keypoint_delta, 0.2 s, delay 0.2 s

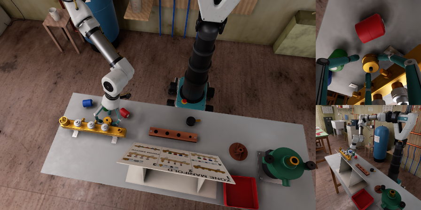R -265 922 383, -30 94 -15, -3 -17 -99, 53, tips 0 -33 199, 28 17 200, -29 16 199. Base. Camera 947, -1 89 45, 100 2 0

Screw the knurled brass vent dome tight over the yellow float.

R499504496499502499502498490t500500501i502500500m499501500 B500500500
